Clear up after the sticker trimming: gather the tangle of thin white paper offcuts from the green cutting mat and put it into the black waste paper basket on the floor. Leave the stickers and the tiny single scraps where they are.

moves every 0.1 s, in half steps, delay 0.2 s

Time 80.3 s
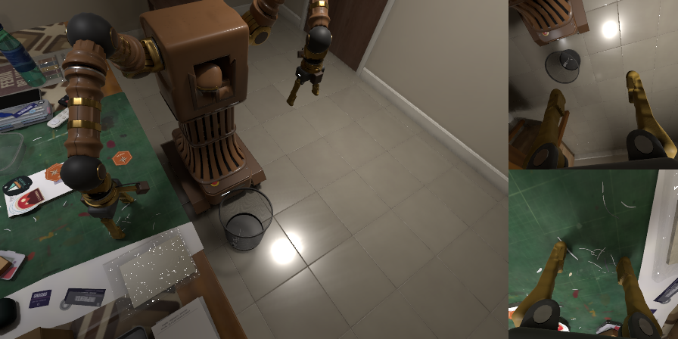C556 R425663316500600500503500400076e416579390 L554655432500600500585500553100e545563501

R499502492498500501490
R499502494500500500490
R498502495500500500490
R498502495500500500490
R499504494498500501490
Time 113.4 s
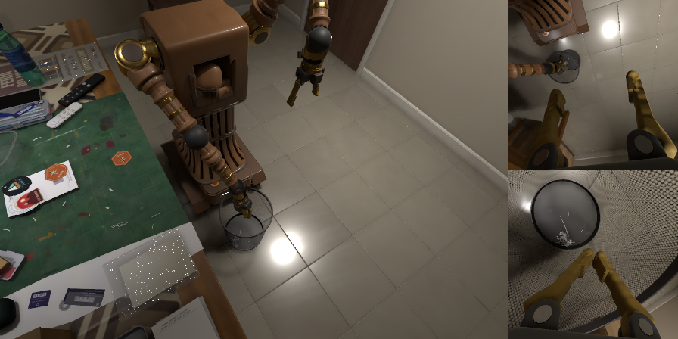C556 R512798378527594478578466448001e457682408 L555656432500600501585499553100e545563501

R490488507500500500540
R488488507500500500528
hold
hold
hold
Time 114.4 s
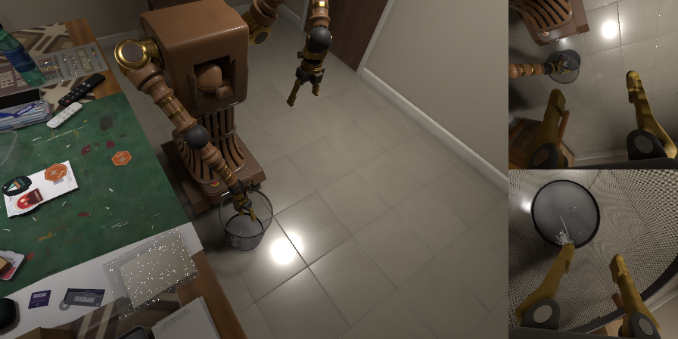C556 R512798378527594479578465448060e457682408 L555656432500600501585499553100e545563501

hold
hold
R493482510
R499472507500498500500
R507456506501496502500
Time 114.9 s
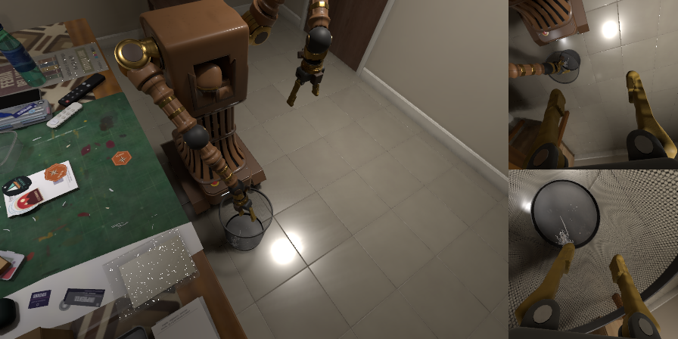C556 R512798378527594479578465448060e457682408 L555656432500600501585499553100e545563501

R511442506503492501500
R515424504503490503500
R511410506506488504500
R507396510505488507500e510408443
R499386513505486507500e506396445
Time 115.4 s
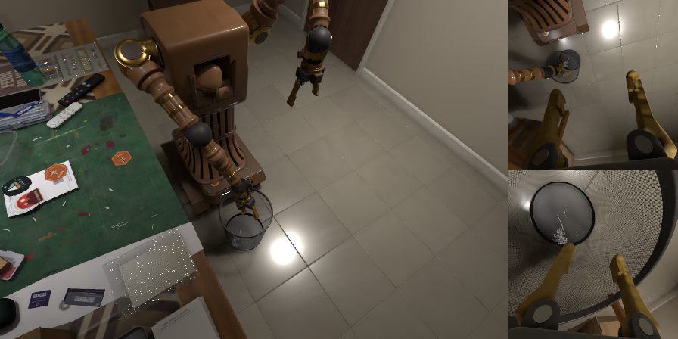C556 R515789377527594481581467451060e461674404 L555656432500600501585499553100e545563501

R490380517504486509500
R478380520504486509500
R469384525505488511500
R461394526503490512500
R459406527502492510500
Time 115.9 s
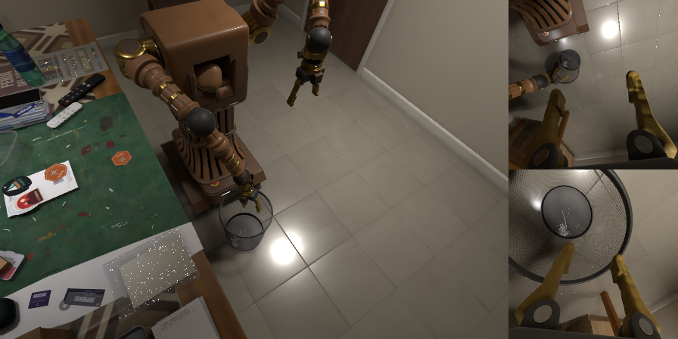C556 R515768378523596486586473457060e466649396 L555656432500600501585499553100e545562501

R463422525502492510500
R469442520
R479464516
R486482513499498503500
hold
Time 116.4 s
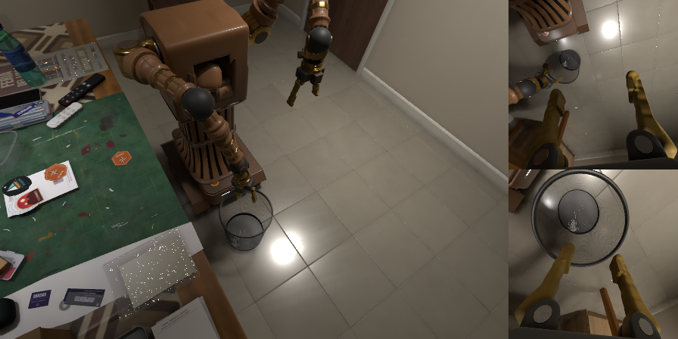C556 R508751380517598489590480461060e467628395 L555656432500600501585499553100e545562501

hold
hold
hold
hold
hold
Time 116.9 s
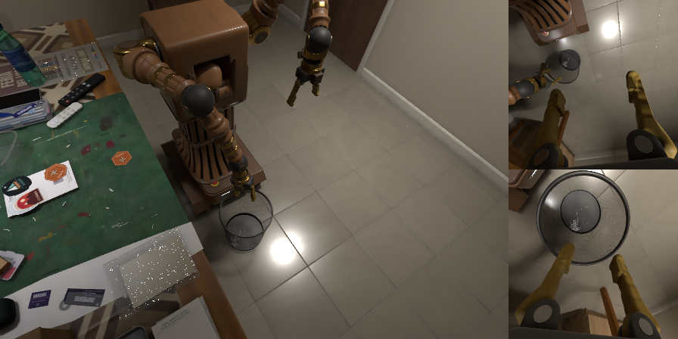C556 R507750381516598489590481462060e467626395 L555656432500600501585499553100e545562501

R495500504
hold
hold
hold
hold
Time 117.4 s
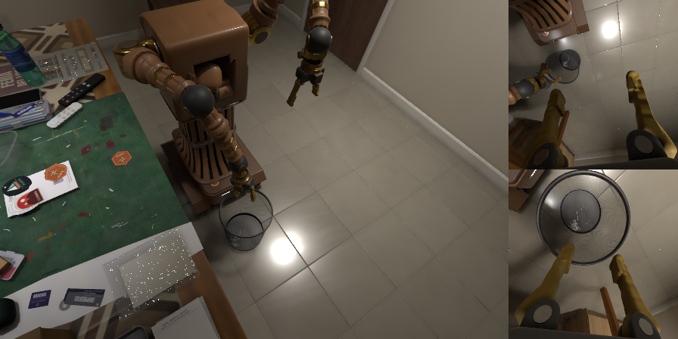C556 R507750381516598489590481462060e467626395 L555656432500600501585499553100e545562501

hold
hold
hold
hold
hold
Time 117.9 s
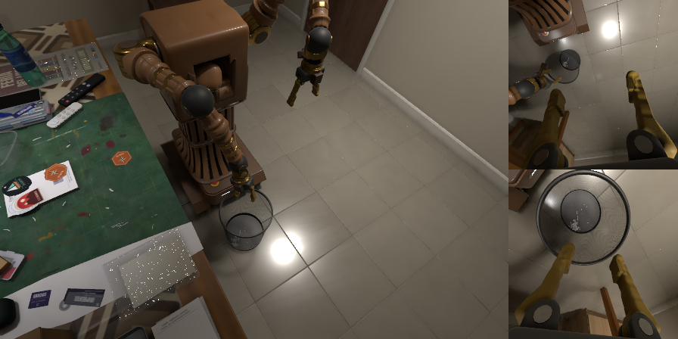C556 R507750381516598489590481462060e466626395 L555656432500600501585499553100e545562501

hold
hold
hold
hold
hold
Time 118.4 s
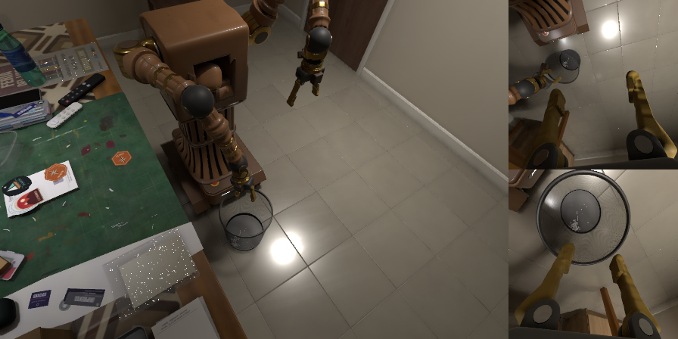C556 R507750381516598489590481462060e466626395 L555656432500600501585499553100e545562501

hold
hold
hold
hold
hold
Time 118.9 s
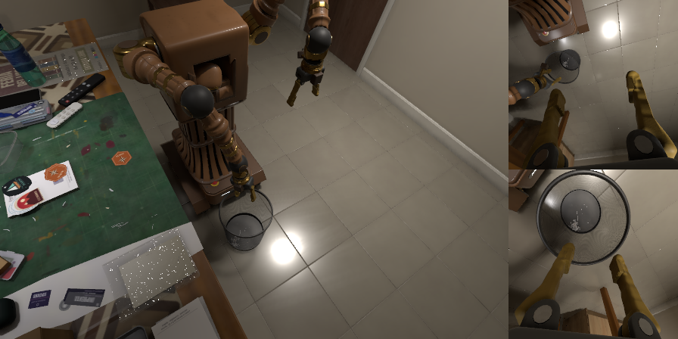C556 R507750381516598489590481462060e466626395 L555656432500600501585499553100e545562501

done
